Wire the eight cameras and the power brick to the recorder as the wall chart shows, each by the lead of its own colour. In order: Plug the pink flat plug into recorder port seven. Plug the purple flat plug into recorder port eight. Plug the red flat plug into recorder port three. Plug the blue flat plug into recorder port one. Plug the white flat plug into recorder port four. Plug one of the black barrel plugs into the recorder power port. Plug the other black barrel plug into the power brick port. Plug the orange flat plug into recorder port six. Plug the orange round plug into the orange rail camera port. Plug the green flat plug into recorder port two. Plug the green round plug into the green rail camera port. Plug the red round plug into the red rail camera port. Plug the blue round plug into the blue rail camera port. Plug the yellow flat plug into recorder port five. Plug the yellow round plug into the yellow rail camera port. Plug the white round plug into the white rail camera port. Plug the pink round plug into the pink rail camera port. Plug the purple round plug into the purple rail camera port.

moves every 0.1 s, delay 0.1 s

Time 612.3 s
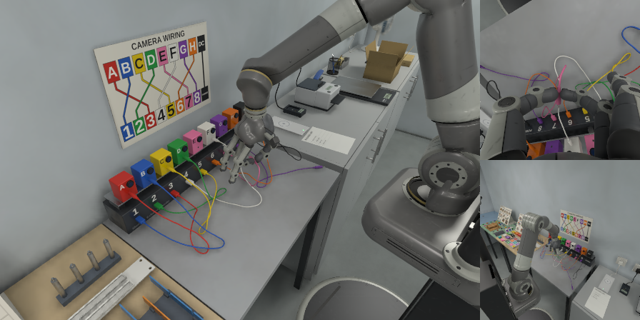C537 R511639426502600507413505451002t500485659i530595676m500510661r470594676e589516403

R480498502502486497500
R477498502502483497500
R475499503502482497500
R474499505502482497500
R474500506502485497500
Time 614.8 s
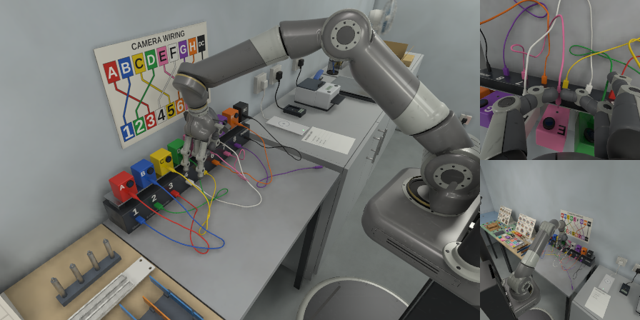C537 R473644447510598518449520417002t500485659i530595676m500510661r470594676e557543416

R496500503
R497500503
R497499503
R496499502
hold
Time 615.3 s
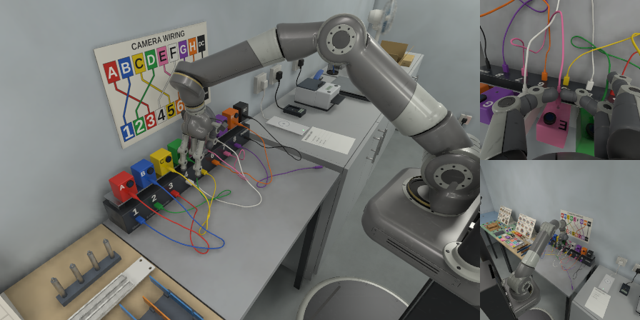C537 R471644449510598518449521417002t500485659i530595676m500510661r470594676e555545416

R499500501
hold
hold
R499499501
hold
R498499502
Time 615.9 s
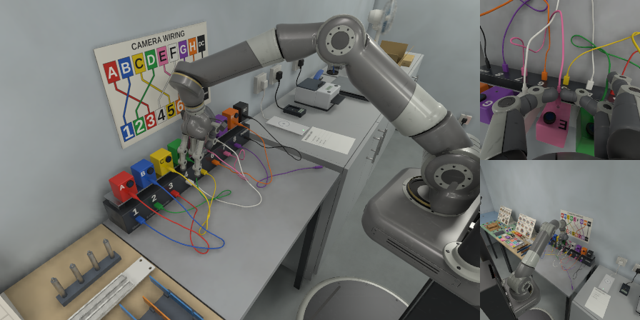C537 R471644449510598518449521417002t500485659i530595676m500510661r470594676e555545416

R497499503
R496499503
R496499503
R497499503
R496499503
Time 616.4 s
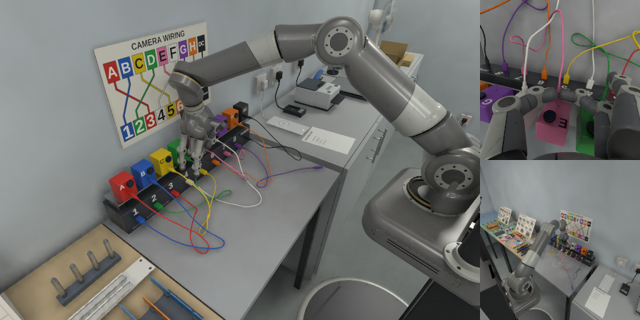C537 R470644449510598518449520416002t500485659i530595676m500510661r470594676e555546416

hold
R496499504
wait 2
R498499502
R500499501t500519488
Rt500514491i500508496m500480485r500505498
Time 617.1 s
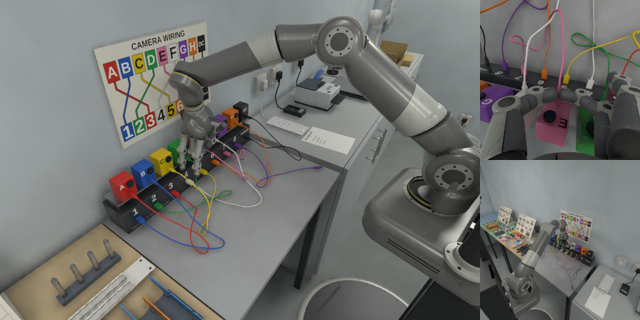C537 R470644449510598518449520416002t500485659i530595676m500510661r470594676e555545416

Rt500503496i500520489m500495494r500514493
Rt500495500i500522487m500507499r500519489
Rt500494500i500520487m500509499r500525484
R500499500t500493500i500514489m500510500r500521485
Rt500496500m500505501r500514489
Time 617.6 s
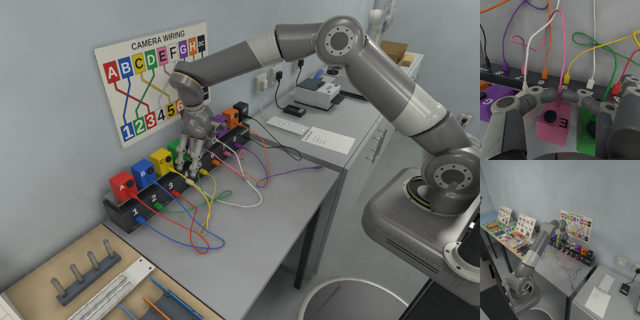C537 R470644449510598518449521417011t500481658i530619662m500516660r470617663e555545416

Rt500499499r500509492
R500500500499501501500i500503497m500499500r500508492
R501500500498500507500
R503500499496500513500
R504498497495500516500t500500501
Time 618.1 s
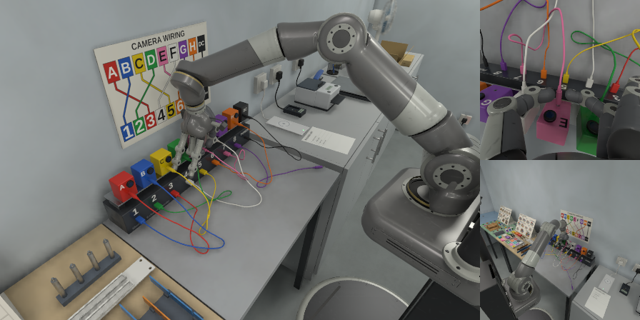C537 R470644449503599516448516416016t500479657i530622659m500519660r470629653e561541418

R503498496495499517500r500503497
R502499496495499518500r500499500
R504500498495499517500r500495505
R505502498496500510500r500495505
R505505497r500497503
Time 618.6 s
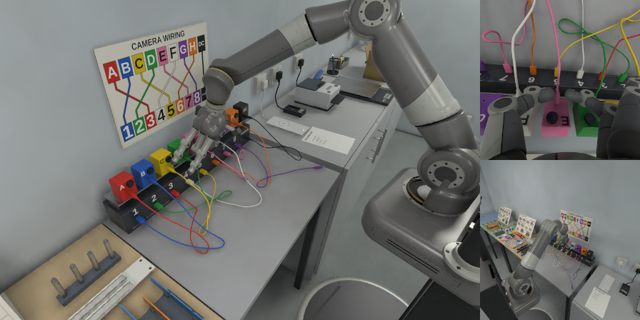C537 R472644448474596508447493415016t500479658i530622659m500519660r470628654e575531423

hold
hold
hold
Rt500505500i500503498m500495500
hold
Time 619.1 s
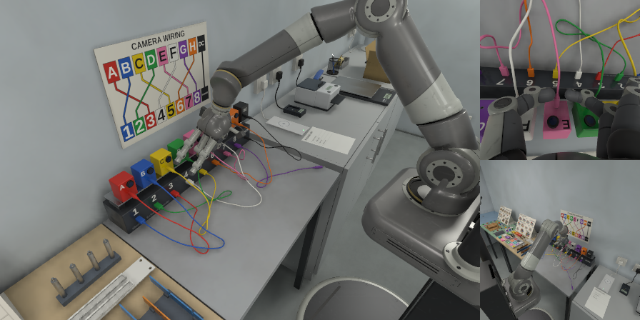C537 R472645447473596507447491416016t500479658i530622659m500519660r470625657e576531423

Rt500505500m500495500
Rt500504500m500495500
Rt500504500m500495500
Rt500504500m500495500
Rt500504499m500495500
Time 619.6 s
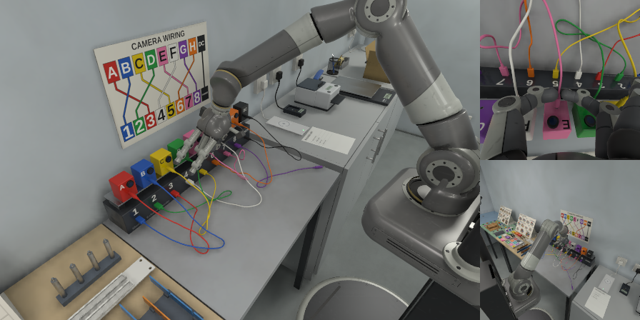C537 R472645447473596507447491416002t500485658i530625657m500511660r470625657e576531423

Rt500505499
R500499500t500500499m500499499
R500498500t500507495i500496503m500489493r500496503
R499497500t500513491i500493506m500479486r500493506
R498498501t500518488i500493506m500473481r500493506
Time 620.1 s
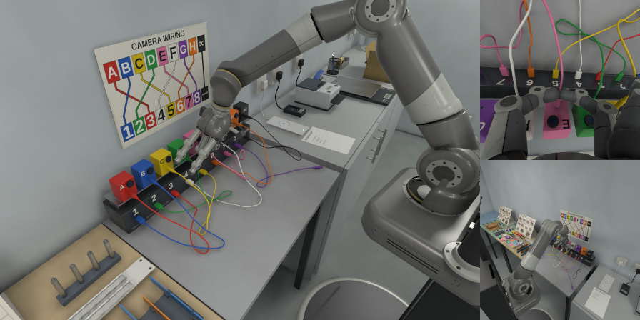C537 R472644447473596507447491416000t500487658i530623658m500509660r470623658e576531423

R496499502i500492506r500492506
R495500503501499501500i500492506r500492506
R495499505501498501500t500518487i500492506m500473480r500492506
R494498507i500492505r500492505
R492499508500498501500i500492505r500492505
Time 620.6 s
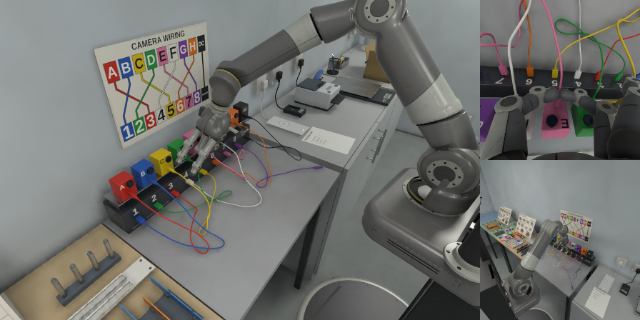C537 R472644447473596507448491415000t500487659i530611667m500508660r470612667e575532424

R491498508501497501500i500492505r500492505
R491498507i500492505r500492505
R491498507501498501500i500492504r500492504
R490498508i500494503r500493503
hold
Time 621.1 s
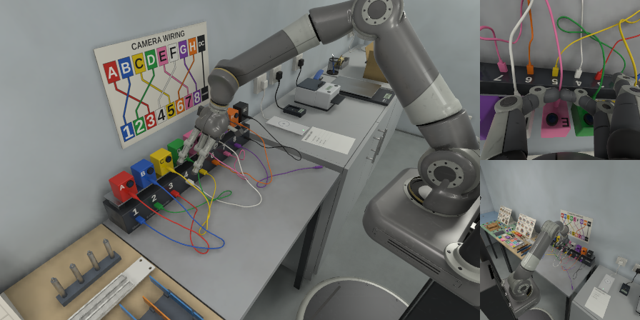C537 R471645448473596505451491413000t500487659i530599674m500508660r470599674e575533425

Ri500496502r500496502
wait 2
R489498509
R487498510
hold
R487498510
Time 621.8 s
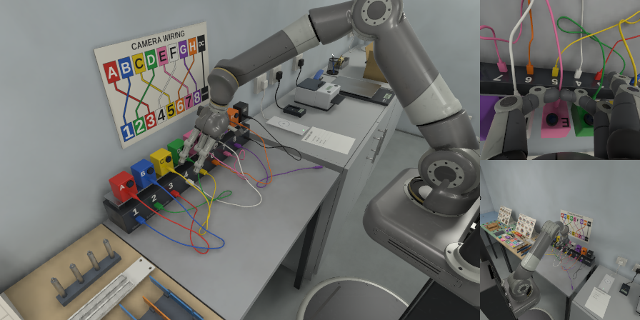C537 R471645448473596505451491413000t500487659i530595677m500508660r470594676e574534425

hold
hold
R491497507501500501500t500516489i500503498m500476483r500503498
R495497504501502501500t500506495i500514492m500490492r500515492
R498497502501502501500t500494499i500524486m500506498r500521488
R500497500501502501500t500489501i500521487m500512500r500520488
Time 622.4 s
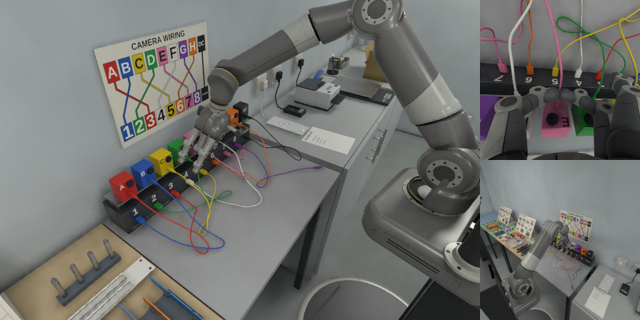C537 R471644448473596506449491415000t500487658i530607670m500509659r470606670e575532424

R500497500t500488501i500516489m500514501r500516489
R501497498t500492500i500507494r500512490
R502492499500501500500t500497499i500505496m500504501
R503487498t500500499i500505496r500503497
R505483497i500505496m500499500r500503497
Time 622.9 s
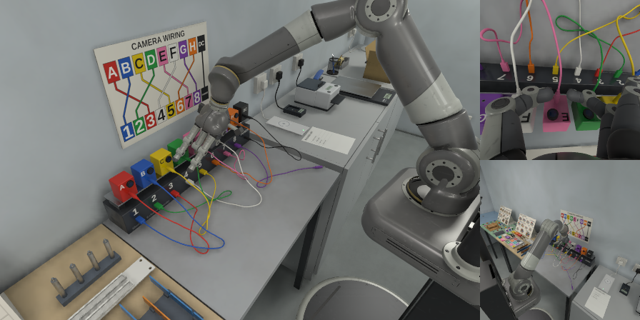C537 R471640447472596507447491416021t500477658i530621660m500521660r470620661e577530422

R506482496r500503497
R504489497
hold
Rr500503497
Rr500503497
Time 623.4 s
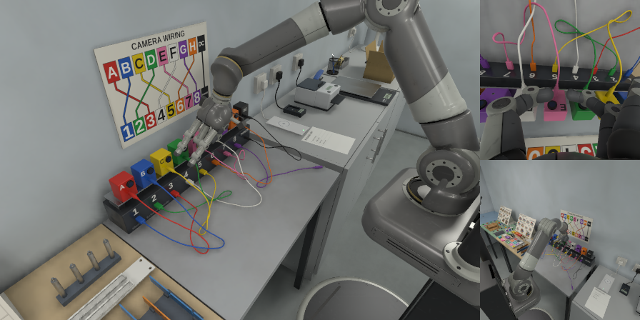C537 R473636446472596508447491416020t500477658i530625657m500521660r470619662e579527421

Rr500506495
Rr500507494
R501500500
R507499501499502500500
R514498501499504499500
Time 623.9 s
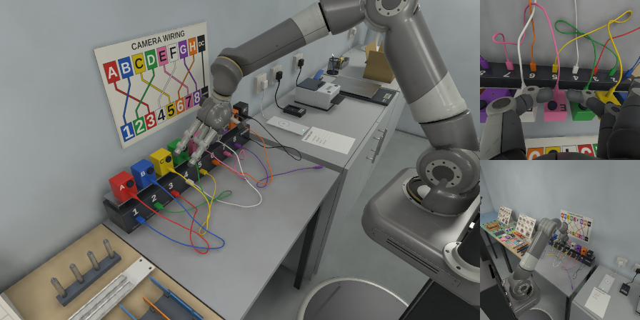C537 R474636446473596507446491416020t500477658i530625657m500521660r470624657e580527420

R522498502499505498500
R528499502499506498500
R534499503498509498500
R540498504498511497500
R546500505497516497500
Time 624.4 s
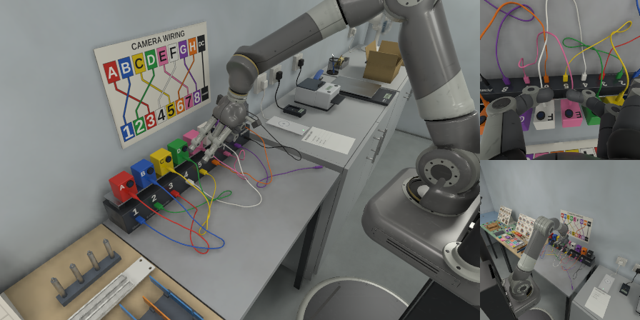C537 R491635448477597509434491426020t500477658i530625657m500521660r470625657e589520416

R549503506497523498500
R551505507497528498500
R553506507497531498500
R554506508497532499500
R554507509497533499500
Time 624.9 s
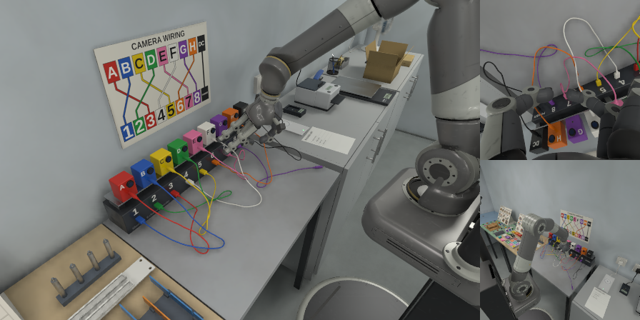C537 R520638452485598513405489471020t500477658i530625657m500521660r470625657e601512405

R551508510497534499500
R546510510498534499500
R541510510499534499500
R536510510499534499500
R534511511500534499500
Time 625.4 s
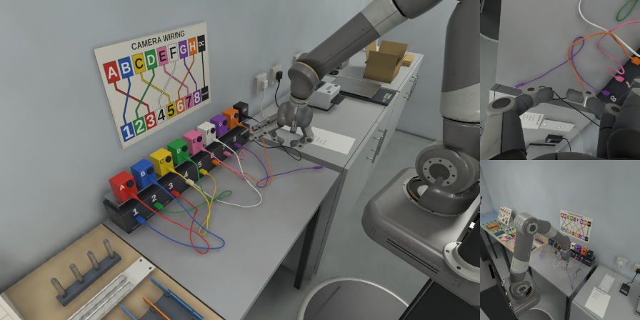C537 R545643458495599516408489537020t500477658i530625657m500521660r470625657e607510399

R533512511500534499500
R533511511500534499500
R533512511500534499500
R532515511500533499500
R529520511500530499500
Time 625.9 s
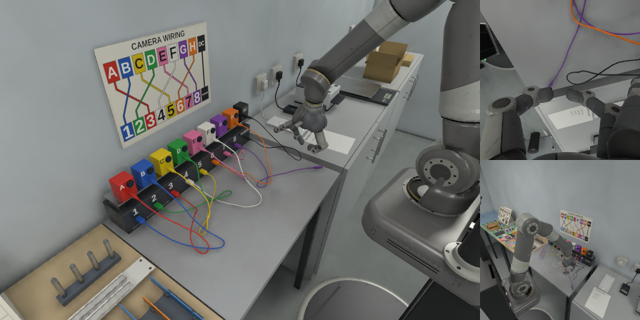C537 R564650464506599515450490586020t500477658i530625657m500521660r470625657e605511402

R525525510501523499500
R521528510501515499500
R516527508500510500500
R512524507500508500500
R509519505501506500500e493508516
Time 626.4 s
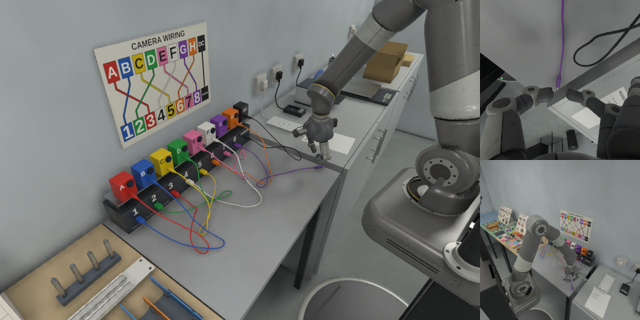C537 R575664469512599512478491597020t500477658i530625657m500521660r470625657e599516413

R506514504501504500500
R503507502501502500500
hold
R500500499500500500500
hold
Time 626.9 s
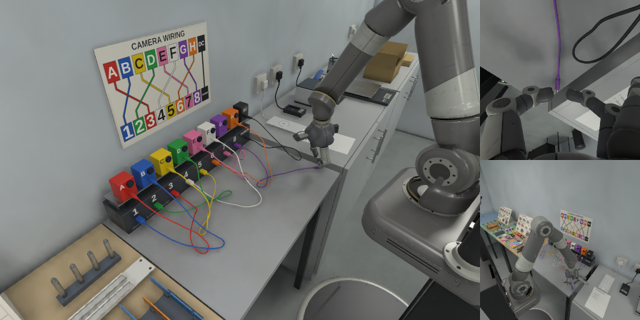C537 R576668470512598512482490598020t500477658i530625657m500521660r470625657e598517416

hold
hold
R500508500500501500500
R500516500500502500500
R500517500
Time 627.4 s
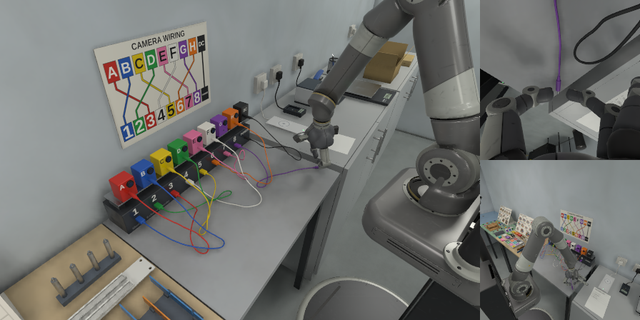C537 R577672470512599512484490598020t500477658i530625657m500521660r470625657e595519419

R500514500
R501512500
R501510500
R500508500
R500506500
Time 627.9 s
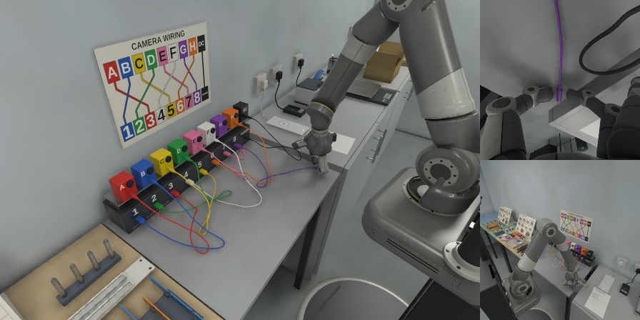C537 R577679470512598512484490598020t500477658i530625657m500521660r470625657e591522423

R500503500
hold
Rt500503501m500496500
Rt500504501m500495500
Rm500495500
Rt500504500m500495500
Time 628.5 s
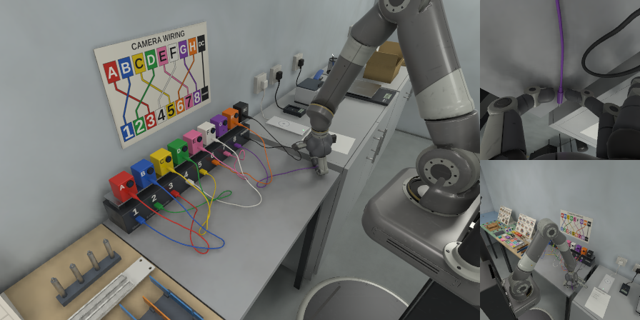C537 R577679470512599512484490598013t500480657i530625657m500517660r470625657e591523423

Rm500495500
Rt500503500m500495500
Rt500503501m500495500
Rt500503501m500495500
Rt500500499i500499501m500497499
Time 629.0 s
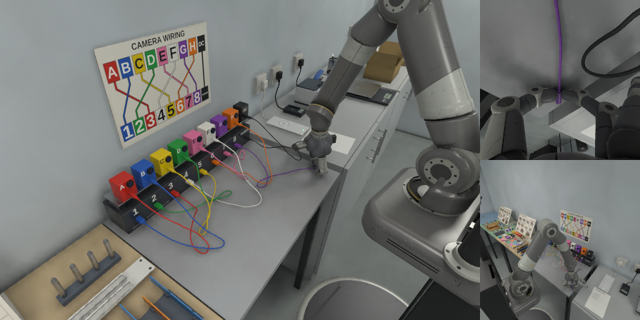C537 R577679470512599512484490598004t500484658i530625657m500511661r470625657e591523423

Rt500501499i500496503m500495497r500497502
Rt500503498i500495504m500494496r500496503
R500497500i500494505m500494497r500496504
R500492500i500494505r500493505
R500490500
R500490500t500504498i500494504m500494497r500494505
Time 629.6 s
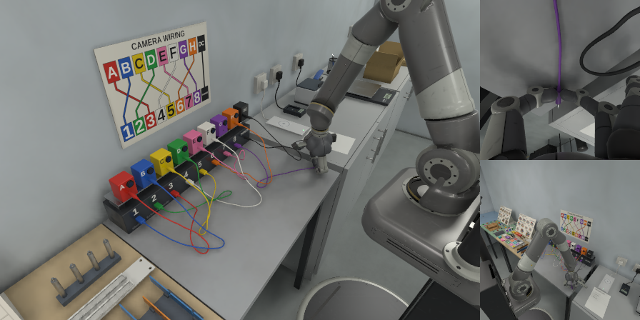C537 R577677470512598512484490598003t500484658i530618663m500510660r470618662e593521421

R500488500t500505498i500494504m500493497r500494504
R500485500i500492505r500492505
R500483500t500504498i500492505r500492505
R500483500i500492505r500492505
R500486501i500492505r500492505
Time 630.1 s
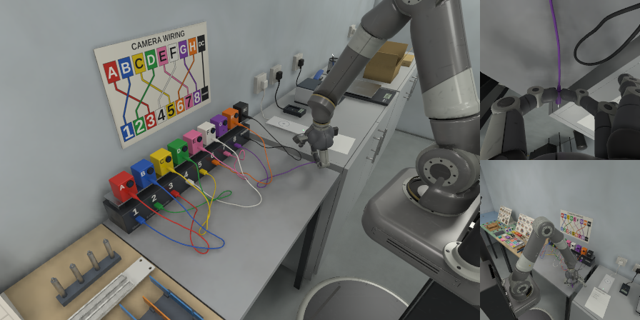C537 R577669470512598512484490598003t500484658i530607670m500510660r470608669e597517416

R500490500i500492505r500492505
R500494500i500492504r500492504
hold
hold
Ri500498501r500497501
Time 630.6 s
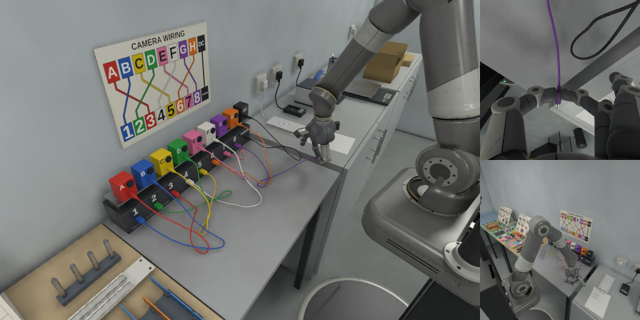C537 R577665470512598512484490598003t500484658i530596676m500510660r470596676e599516414

R500499500t500505497m500492495r500499500
R499494497500498501500t500508496i500501500m500488493
R498489494500495502500t500508495i500500499m500487492
R498484491499492503500t500509495i500499500
R497481488499491503500t500510494m500485491
R494480487499489503500t500511493m500483489
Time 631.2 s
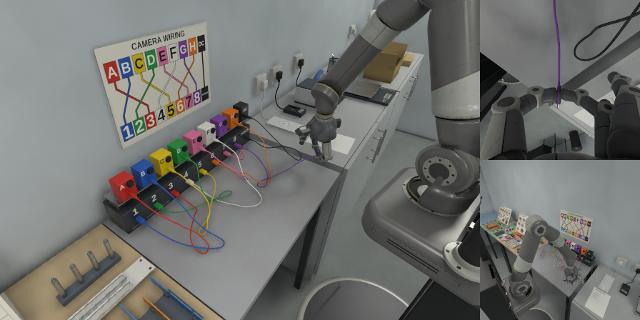C537 R576660467508599513475490596003t500484658i530595676m500510660r470595676e605512408

R492482486498487503500t500512493m500481488
R491486487498485501500t500513492i500501500m500480487
R491489489498483500500i500503499r500502499
R490491489498482500500t500514491i500504498m500479486r500503499
R490492489498481500500m500478485r500504498
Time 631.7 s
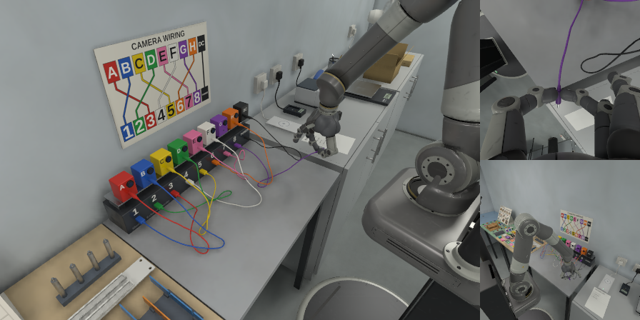C537 R570651459501599511446491584002t500484658i530597675m500510661r470597675e611509399

R489492489498481499500i500503499
R489493490498482499500t500515491m500477485
R488494490499482500500t500515490i500501500m500476484
R487494491499481500500t500516490i500498500r500499501
R486494492498481500500t500516489m500475482
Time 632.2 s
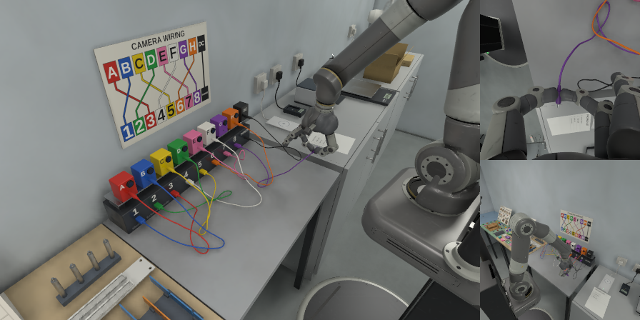C537 R564647454499600509422493562002t500485658i530600674m500510661r470599674e612508396

R485494493498481499500
R484494494499481499500t500517489i500499501m500474481r500498501
R483494495499482499500
R482495497500482498500t500518488i500497502m500473480r500497501
R481495499500481498500
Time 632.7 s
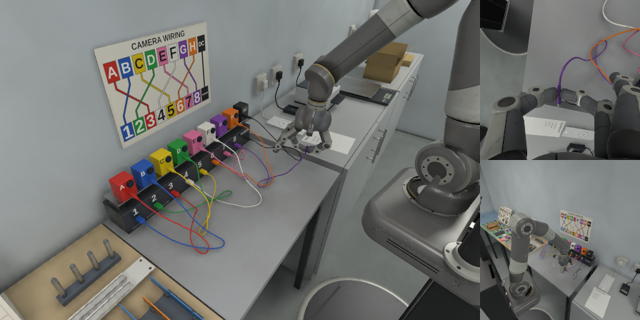C537 R555644450498600507404496529002t500485658i530598675m500510661r470598675e610508397

R481495500500481498500
R481496500500482498500
R481496502500482498500
R481496502500482498500
R481496502500481498500
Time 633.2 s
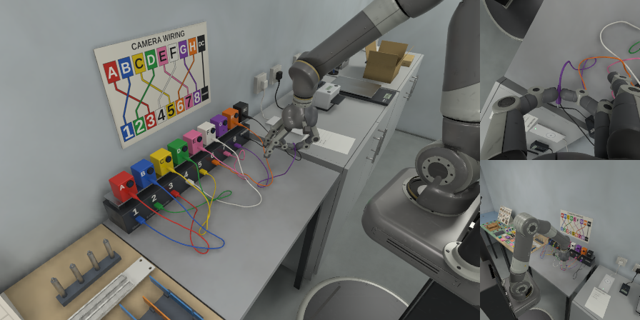C537 R545641450500600506400501493002t500485658i530596676m500510661r470595676e606510401

R481496502501481499500
R481497503501482499500
R481496503500482498500
R481496503500481498500
R481496502500482498500
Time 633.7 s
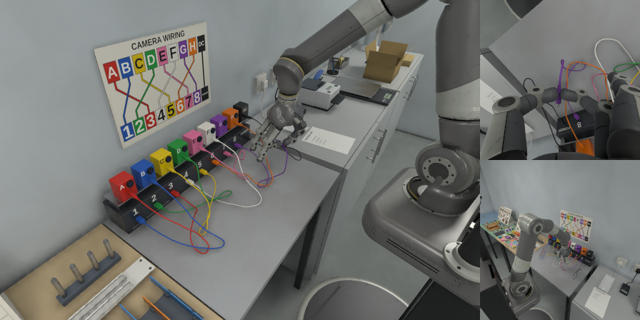C537 R534639452502600507409504458002t500485658i530596676m500510661r470595676e601512406

R484497502501484498500
R486497502501486499500
R491498501500492499500
R497499500500497500500
R500500500t500516489i500498501m500474482r500498501
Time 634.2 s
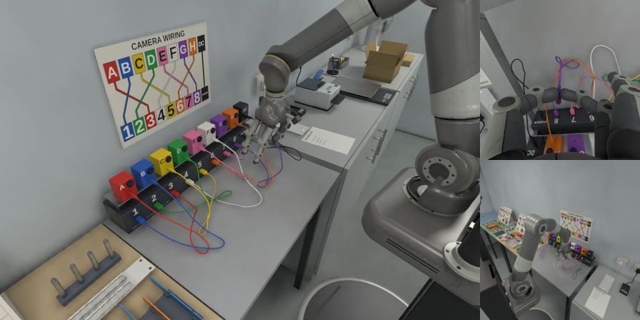C537 R527638453503600508422507437002t500485658i530596676m500510661r470595676e598514409

Rt500513491i500496502m500479486r500496502
Rt500510494i500494502m500484491r500494503
Rt500508495i500497501m500486492r500497501
R499500501i500500499r500501500
R494500502501496499500t500509494i500503499
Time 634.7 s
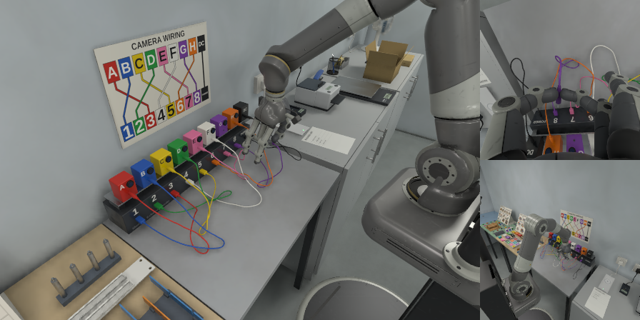C537 R527638453502600508423507437002t500485658i530590678m500510661r470591678e598514409

R489499504501492498500
R484499506501490497500
R481500509502488497500t500510493i500501499m500483489r500501499
R479501509502487497500t500512492m500481488
R478501510502488497500t500514491m500478486
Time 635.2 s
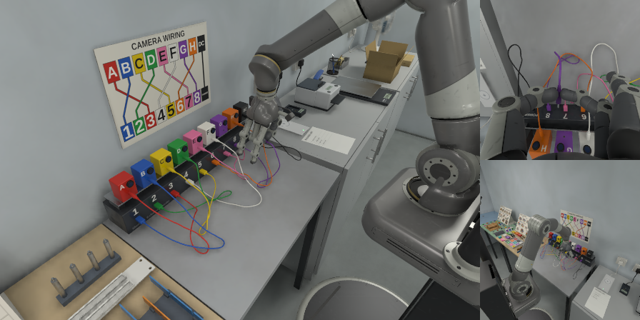C537 R519638456505599511435512425002t500485658i530593677m500510661r470593677e592518414

R479501511503491497500t500515490m500476484e485513513
R479503511503494498500t500517488m500474481
R480504511502495498500t500516489m500474482
R481505512502495498500t500513491i500497502m500479486r500497501
R483506512t500510493i500495502m500484490r500495502
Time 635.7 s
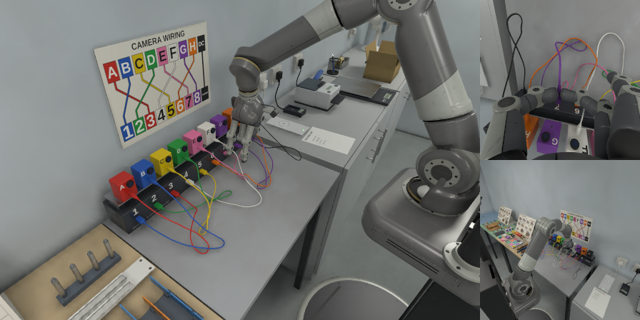C537 R507639462508598516448518416002t500485658i530594676m500510661r470594676e583526421

R485507513t500509494i500497502m500486491r500497501
R488506513i500501500r500501500
R489506513
R490505512501499500500
R491504512501499499500
